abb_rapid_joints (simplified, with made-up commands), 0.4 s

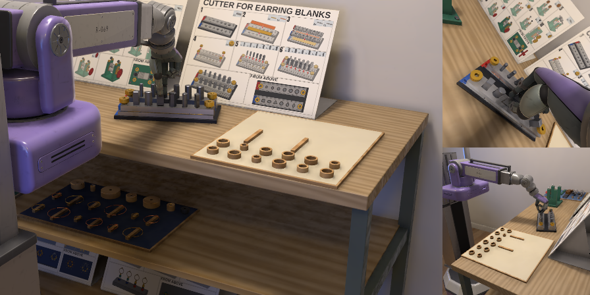R joints -4 83 50 13 -52 -26, 660 90 79, -5 -5 -100, 91 42 -7, 2, tips 15 36 122, 24 55 121, 6 51 123, -8 29 68, -17 30 61. Torso joints 702. Base. Camera -864 -854 626, 83 42 -37, 45 -89 1
MoveAbsJ [-4.3,82.9,50.0,12.7,-51.6,-26.1], v10, fine, tool0;
g_MoveTo 2.3;
Set_thumb [14.8,35.8,122.1];
Set_index [24.3,54.7,121.2];
Set_middle [6.4,51.4,123.0];
Set_ring [-7.9,29.1,68.5];
Set_little [-16.9,30.5,60.6];
Set_torso [702.2];
Set_base [0.0,0.0,0.0];

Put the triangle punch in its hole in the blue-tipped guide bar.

MoveAbsJ [-4.5,82.7,49.6,11.7,-51.2,-24.2], v10, fine, tool0;
g_MoveTo 0.0;
Set_thumb [14.8,42.4,120.1];
Set_index [23.7,52.8,120.2];
Set_middle [5.6,46.5,120.3];
Set_ring [-8.2,29.1,67.3];
Set_little [-16.0,30.7,61.7];
